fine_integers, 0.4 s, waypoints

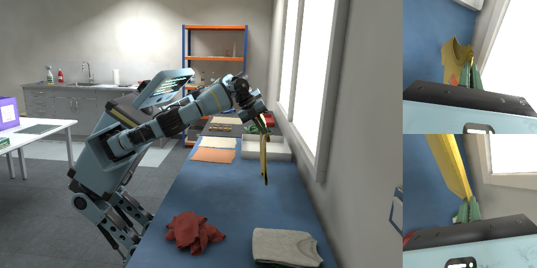R 717 -200 344, 56 -1 -83, 83 -2 56, 4. L 715 194 341, 56 0 -83, 83 0 56, 4. Base. Camera 631 -1428 662, -14 95 -27, 99 15 2
71666,-19998,34382,19020,18676,5729,421,71476,19401,34122,18860,18843,5794,374,0,0,0

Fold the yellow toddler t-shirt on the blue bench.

67522,-19993,30816,18863,18588,5885,0,67298,19420,30693,18720,18681,5885,0,-28,-5,0
